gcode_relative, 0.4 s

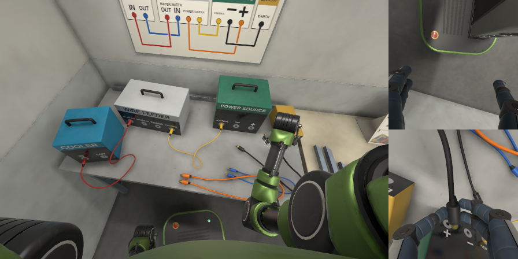R 446 -436 1024, 13 6 -99, -38 92 0, 15, tips 0 -15 144, 12 17 146, -12 16 146. L 37 215 653, -1 0 -100, -100 0 1, 126, tips 0 75 145, 12 -74 147, -12 -74 147. Base. Head -7 57. Camera 100 -9 1722, 54 -6 -84, -12 -99 0

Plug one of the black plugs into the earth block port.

T1 G91 G1 X-37.3 Y-71.3 Z-35.4 A-0.1 B-0.1 C-13.0 S0.1
T1 M100 (thumb) 0.0 -1.1 1.1
T1 M100 (index) 0.0 -0.9 -1.0
T1 M100 (middle) 0.0 -1.4 -0.5
